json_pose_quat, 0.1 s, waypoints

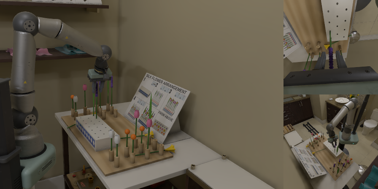R 379 -193 233, 26 26 -93, -70 72 1, 29. Camera -920 -733 670, 93 21 -31, 24 -97 4
{"arm": {"position": [0.379, -0.193, 0.233], "rotation": [0.172, -0.368, 0.911, 0.075], "gripper": 0.029}}

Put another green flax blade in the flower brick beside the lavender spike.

{"arm": {"position": [0.370, -0.207, 0.283], "rotation": [0.177, -0.368, 0.910, 0.072]}}
